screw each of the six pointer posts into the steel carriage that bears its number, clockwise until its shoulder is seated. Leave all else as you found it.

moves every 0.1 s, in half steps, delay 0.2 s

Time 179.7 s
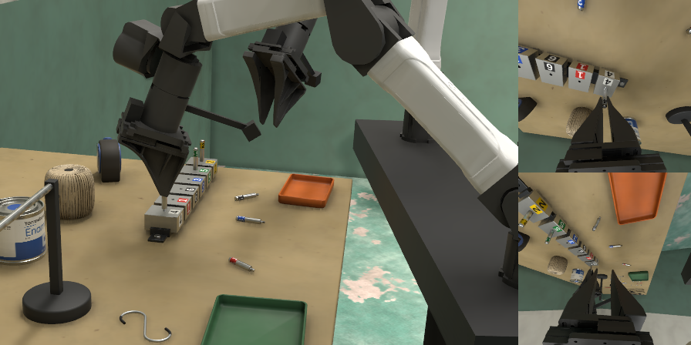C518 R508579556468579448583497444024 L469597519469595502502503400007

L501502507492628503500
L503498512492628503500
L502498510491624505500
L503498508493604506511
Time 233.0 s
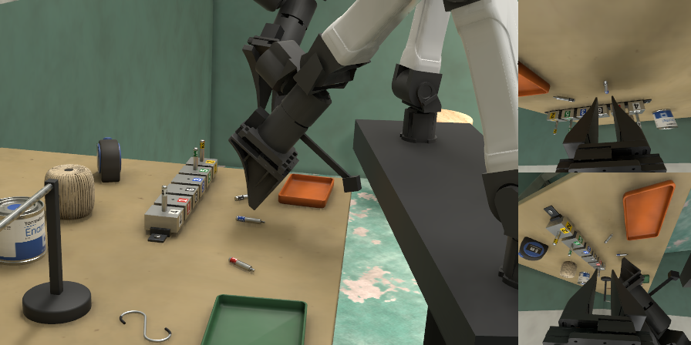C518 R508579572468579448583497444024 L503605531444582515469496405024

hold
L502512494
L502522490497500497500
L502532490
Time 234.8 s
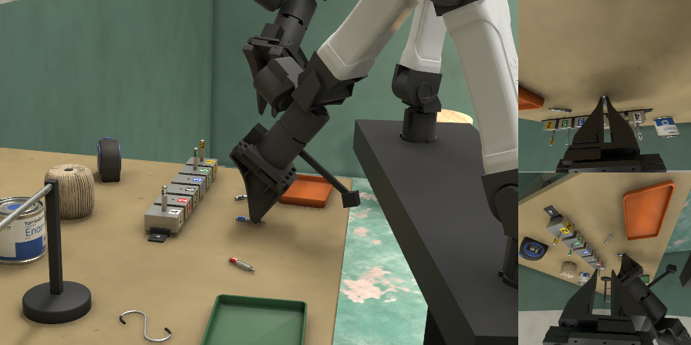C518 R508579571468579447582495443024 L503610529446583514470496405007

R488514473465530476500 L492388523515534500500
R490510474462532473500 L494412530522548501500
R489506476460532472500 L496442529523556503500
R489500476460530472500 L498462525524558506500
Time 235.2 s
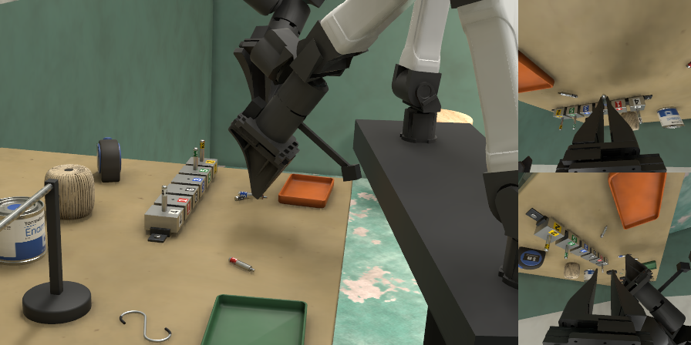C518 R505580567467571438570474433024 L503596531451584525456501410007

R490498478459528469500 L497466523524558510500
R491494481460526467500 L498466521523558517500
R492492483460524467500 L498464521524556519500
R492490483459522465500 L498460519526556525500
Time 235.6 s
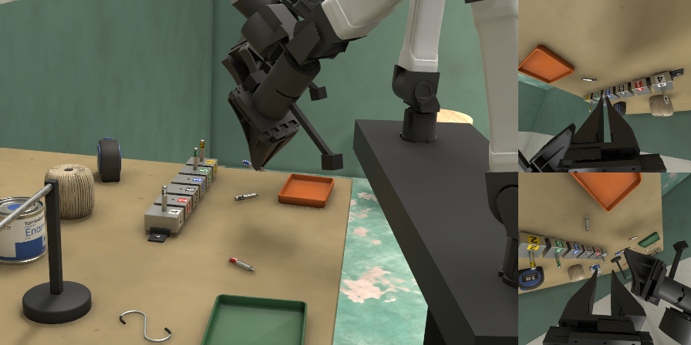C518 R503579562466559427548444432024 L503590536465576554425511435007

R495490487459520463500 L499456517527552527500
R497488488459518463500 L499458513524544526500
R498488488461514464500 L500464509519532521500
R502494479468508469500 L499470506515522515500
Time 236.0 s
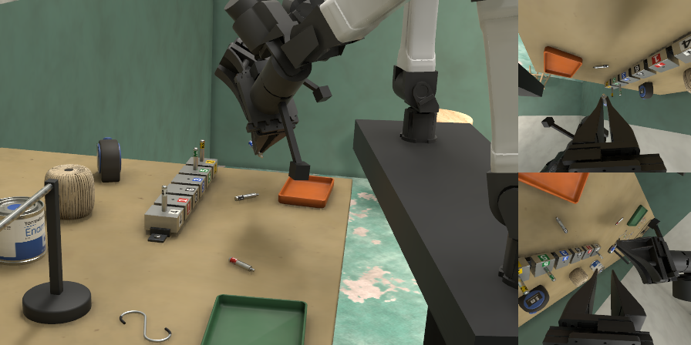C518 R501576559466546418522419446024 L503584539478562576406506468007

R507502473478504475500 L501476503510516511500
R509512474488504486500
R508516475496502494500 L499486502504504506500
R507514483
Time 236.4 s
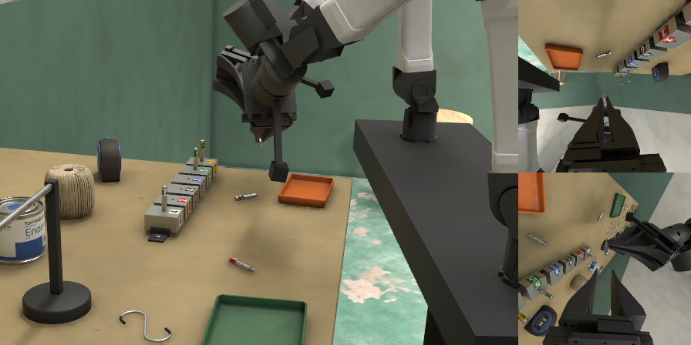C518 R501574555469536412504408461024 L503580540485555582402501482007

R503510493
L498488499
hold
R503510497
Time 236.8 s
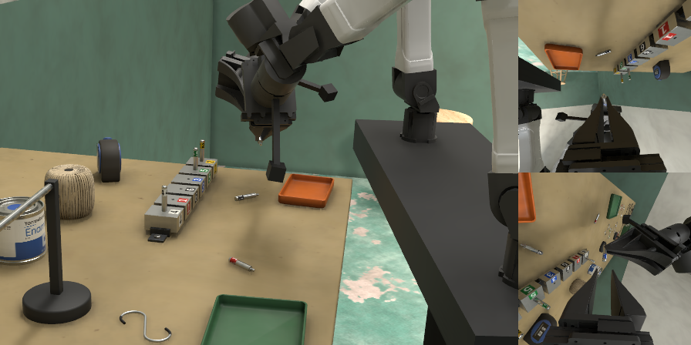C518 R502575552468535412503407462024 L503580540485554583402500482007

R505518485
R507524473499500497500
R510526467499498497500
R509524469
R507520473
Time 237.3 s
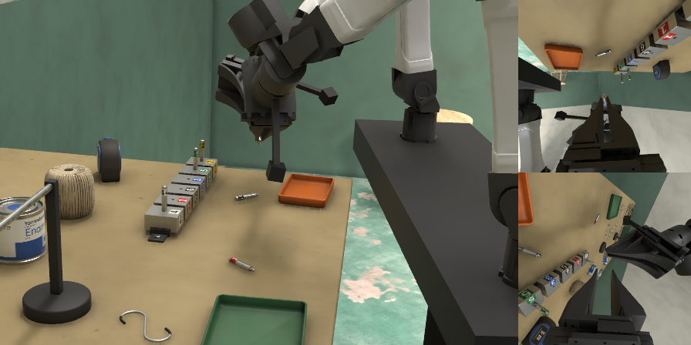C518 R503577549469534411503407463024 L503580540485554583402500482007

R508518477
R505516483
R503514488
hold
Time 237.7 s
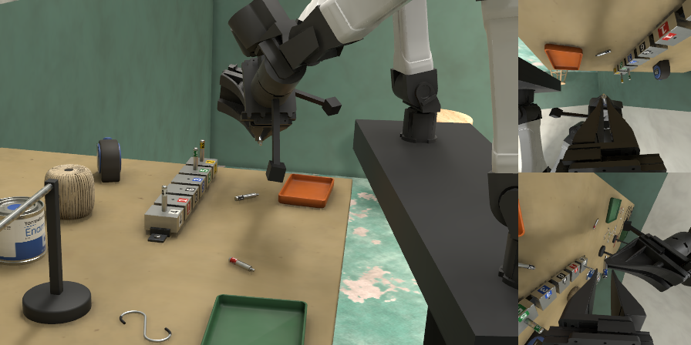C518 R504580543470534411504407463024 L503580540485554583402500482007

hold
R503508497501500498476
hold
hold
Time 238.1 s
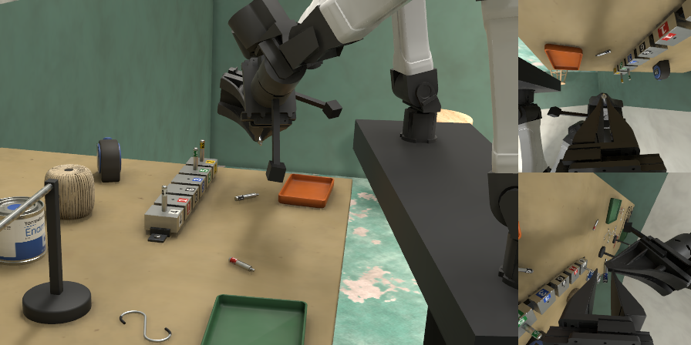C518 R504580543470534411504407463023 L503580540485554583402500482007

hold
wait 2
L499486502505502504517
hold
hold
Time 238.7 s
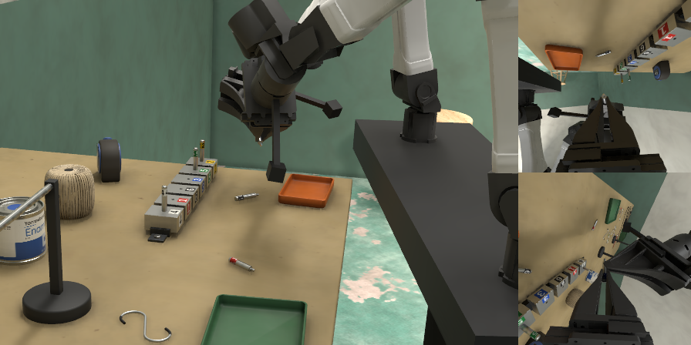C518 R504580543470534411504407464007 L503581540485555582402500482015

hold
R498502510 L501486492503502503500
R490484528499500502500 L507486473500502500500
R477480538507500509500 L513488451495494496500
R453492538520500520500 L516494433491482490500
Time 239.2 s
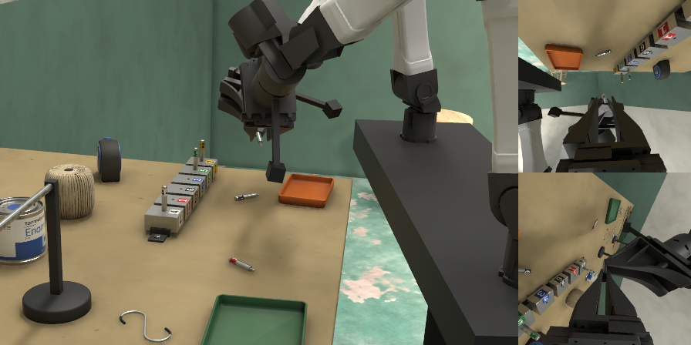C518 R504580544470535411503407463007 L503580539485554583402500483024

R440508522535496526500 L518500434485472485500
R440520507545490532500 L518508444478460480500
R444530504550486530500 L513508455476452479500
R455538502553480528500 L507506459478446480500
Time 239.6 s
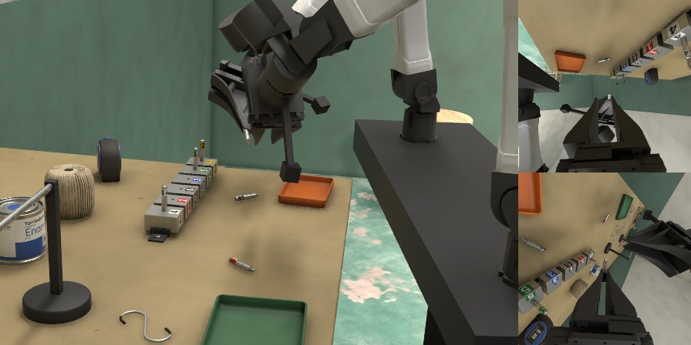C518 R496581550467545417515415449007 L506579528479561576405505470024

R461536505554478526500 L505502463479444484500
R468528508553474523500 L504500465480442487500
R472520510551472522500 L504494467482442492500
R474514515552470520500 L499488467485440495500
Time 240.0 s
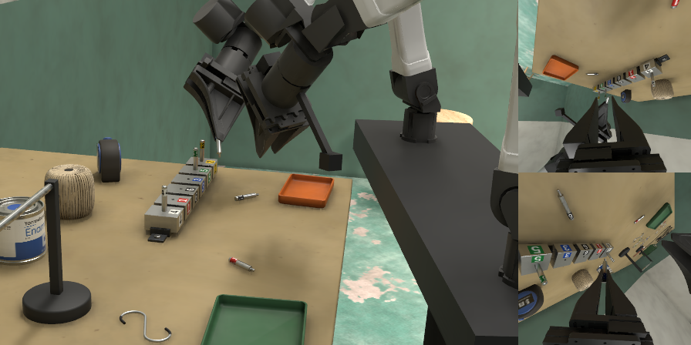C518 R486587551466567434540447425007 L507582519462577552427509433024

R477512518551468518500 L497482466487440501500
R479510519550466515500 L498478464489440506500
R480512520545466513500 L501476468492446509500
R479516517537472510500 L500476476493456510500
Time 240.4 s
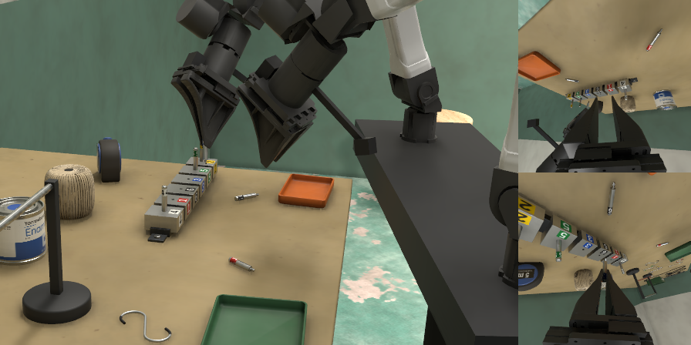C518 R482589554468581451559476422007 L507582513450582528455503411024

R478522515525480507500 L499480482496468509500
R474528510 L499484487498478506500
R478528506502498501500 L499486493498486504500
R482522501
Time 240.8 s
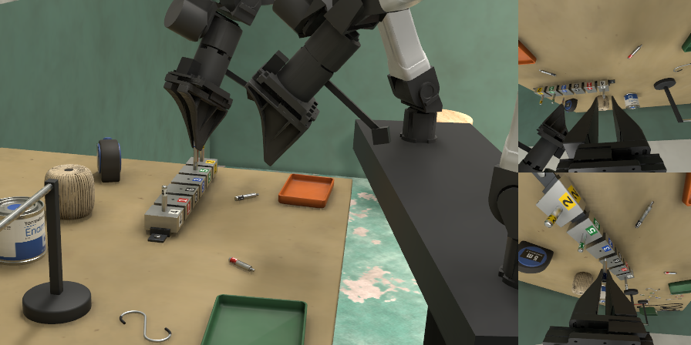C518 R478593559470589465572497431007 L507579508440580508483496402024

R484514502
R488508502
hold
hold
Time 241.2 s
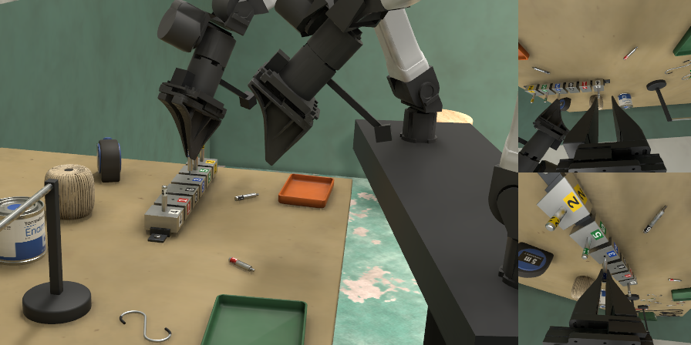C518 R476596559470589465572497430007 L507579507440580506485496401024

R494510498
R496514494497498501500
R498516495498498499500
R503518499
R504520502502500496500
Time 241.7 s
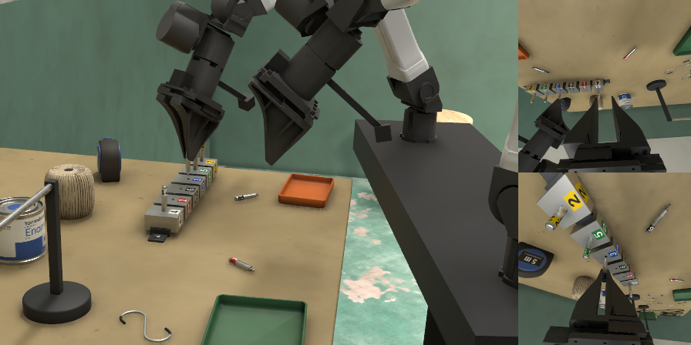C518 R476596558469588464572497431007 L507579507440580506485496401024

R504520502
R502518501502500496500
R501514498
hold
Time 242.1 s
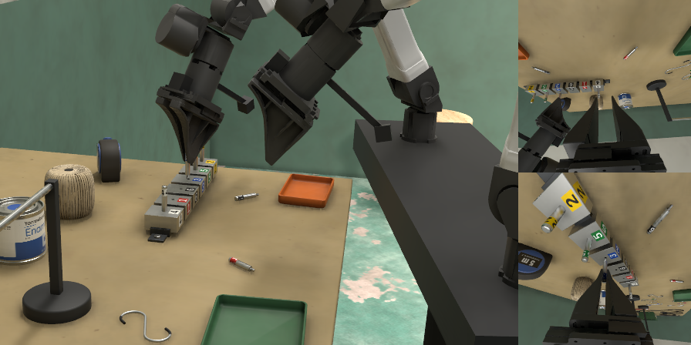C518 R476598558470589465572497431007 L507579507440580506485496401024

hold
R500504496502526501500
R499498497503556503500
R500502500506586502500
R499508502506604501500
